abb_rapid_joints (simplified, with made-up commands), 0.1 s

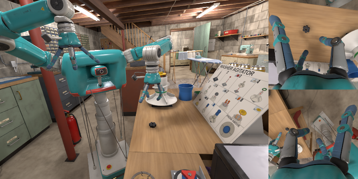R joints 109 50 -69 92 114 -103 -108, 438 -131 337, 1 0 -100, -100 4 -1, 31, tips 0 -22 124, 92 0 113, 0 22 123, -95 0 110. L joints 96 52 -87 90 103 -80 76, 510 195 150, 0 -1 -100, -94 -34 1, 47, tips 0 30 123, 92 0 112, 0 -30 123, -94 0 110. Torso joints 386. Base. Camera 1003 -114 380, -88 37 -30, 41 91 -8
T_ROB_R: MoveAbsJ [109.2,49.8,-68.7,92.3,113.6,-102.6,-108.0], v10, fine, tool0;
T_ROB_R: g_MoveTo 31.2;
T_ROB_R: Set_thumb [0.0,-22.3,123.5];
T_ROB_R: Set_index [91.5,0.0,112.6];
T_ROB_R: Set_middle [0.0,22.2,122.9];
T_ROB_R: Set_ring [-95.0,0.0,109.7];
T_ROB_L: MoveAbsJ [96.0,52.2,-87.1,90.0,102.7,-80.4,75.7], v10, fine, tool0;
T_ROB_L: g_MoveTo 47.0;
T_ROB_L: Set_thumb [0.0,30.3,123.3];
T_ROB_L: Set_index [91.9,0.0,112.3];
T_ROB_L: Set_middle [0.0,-30.1,123.2];
T_ROB_L: Set_ring [-94.5,0.0,110.2];
Set_torso [386.2];
Set_base [0.0,0.0,0.0];

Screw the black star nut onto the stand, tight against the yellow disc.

T_ROB_R: Set_index [96.0,0.0,108.5];
T_ROB_R: Set_middle [0.0,22.3,122.9];
T_ROB_R: Set_ring [-96.4,0.0,108.9];
T_ROB_L: MoveAbsJ [93.4,47.7,-87.8,85.1,100.7,-78.3,75.4], v300, fine, tool0;
T_ROB_L: g_MoveTo 47.3;
T_ROB_L: Set_index [95.8,0.0,108.4];
T_ROB_L: Set_middle [0.0,-30.8,123.5];
T_ROB_L: Set_ring [-96.2,0.0,108.5];
Set_base [0.2,0.0,0.0];
